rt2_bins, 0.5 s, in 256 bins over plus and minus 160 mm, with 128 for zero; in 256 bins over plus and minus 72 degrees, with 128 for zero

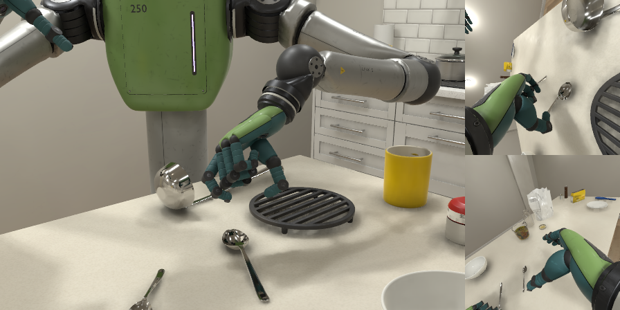R 587 -82 304, 36 66 -66, 90 -43 5, 96, tips 15 -12 123, 21 106 124, 4 106 125, -13 107 122, -28 104 102. L 545 194 78, 49 14 -86, -27 96 1, 30, tips 15 -15 109, 16 -78 109, 6 -44 73, -10 -40 65, -22 -39 59. Camera 1236 216 349, -96 -6 -28, -6 100 -1

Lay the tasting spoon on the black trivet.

0 128 128 128 128 128 128 0 128 128 128 128 128 128 128 128 128 128 128 128 128 128 128 133 124 95 128 128 130 171 128 128 128 128 128 128 128 128 128 128 128 128 128 128 128
